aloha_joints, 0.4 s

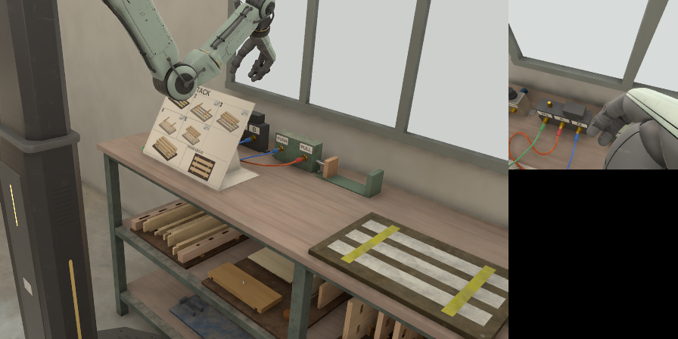R joints 8 23 108 23 -110 20, 608 50 335, -27 44 -85, 94 -5 -33, 70, tips 20 12 148, 31 101 150, 8 100 150, -13 48 80. Torso joints 836. Base. Camera -524 -1090 694, 66 63 -40, 70 -71 5
[0.131, 0.396, 1.889, 0.398, -1.924, 0.347, 0.61, 0.020, 0.012, 0.148, 0.031, 0.101, 0.150, 0.008, 0.100, 0.150, -0.013, 0.048, 0.080, 0.836, 0.000, 0.000, 0.000]

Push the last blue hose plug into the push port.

[0.295, 0.487, 1.773, 0.456, -1.945, 0.211, 0.61, 0.020, 0.011, 0.148, 0.031, 0.101, 0.150, 0.008, 0.100, 0.150, -0.013, 0.048, 0.080, 0.836, 0.000, 0.000, 0.000]
